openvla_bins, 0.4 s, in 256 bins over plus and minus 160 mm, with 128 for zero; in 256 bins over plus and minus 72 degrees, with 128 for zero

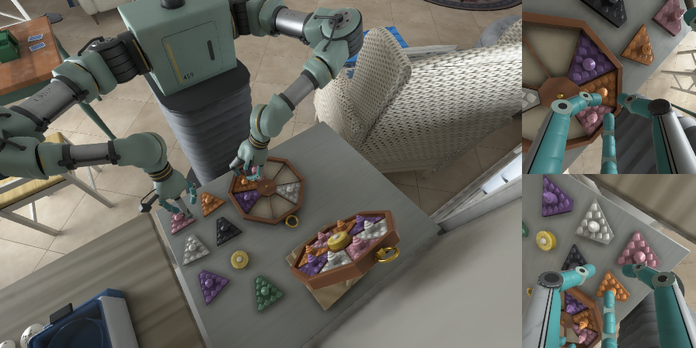R -233 106 721, 18 70 69, -52 -53 67, 46, tips 0 -31 146, 26 15 146, -27 16 147. L -55 -6 789, -30 57 77, -89 11 -43, 28, tips 0 22 146, 18 -10 146, -19 -12 146. Base. Camera 763, -3 -52 -85

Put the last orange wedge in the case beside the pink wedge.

150 113 162 133 132 139 83 128 128 128 128 128 128 128 128 128 185 96 127 126 110 101 82 128 128 128 128 127 129 127 128 129 128 128 128
